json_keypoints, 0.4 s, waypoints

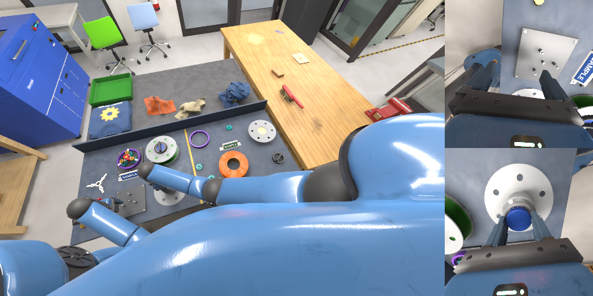R 393 221 94, 0 0 -100, -100 -4 0, 49. L 305 450 117, 0 0 -100, 100 0 0, 94. Base. Camera 93 -18 913, 46 -14 -88, -29 -96 0
{"right": {"points": [392.4, 221.9, 214.3, 427.3, 222.7, 94.4, 358.1, 220.1, 94.3]}, "left": {"points": [304.6, 450.1, 236.5, 361.9, 450.3, 116.7, 247.9, 450.4, 116.4]}, "base": [0.0, 0.0, 0.000]}

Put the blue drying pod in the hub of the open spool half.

{"right": {"points": [392.8, 221.8, 210.9, 426.7, 222.7, 91.0, 359.7, 220.2, 90.8]}, "left": {"points": [304.7, 450.0, 236.4, 362.0, 450.1, 116.6, 248.0, 450.3, 116.3]}, "base": [0.0, 0.1, 0.000]}
